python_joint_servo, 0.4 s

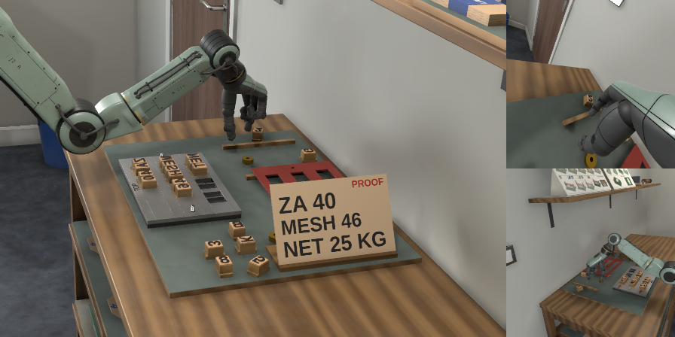R joints 9 31 92 21 -90 -30, 725 -15 75, 1 1 -100, 89 45 2, 30, tips 20 22 148, 19 91 150, 8 52 89, -13 48 79. Torso joints 628. Base. Camera -223 -1646 819, 47 78 -41, 87 -50 5
arm.servo_j([0.165, 0.534, 1.603, 0.375, -1.576, -0.521])
arm.gripper.move(0.030)
arm.move_thumb(0.020, 0.022, 0.148)
arm.move_index(0.019, 0.091, 0.150)
arm.move_middle(0.008, 0.052, 0.089)
arm.move_ring(-0.013, 0.048, 0.079)
torso.move(0.628)
base.move(0.000, 0.000, 0.000)

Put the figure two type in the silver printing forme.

arm.servo_j([0.121, 0.739, 1.209, 0.505, -1.486, -0.799])
arm.move_index(0.019, 0.090, 0.150)
arm.move_middle(0.008, 0.053, 0.090)
arm.move_ring(-0.013, 0.048, 0.080)
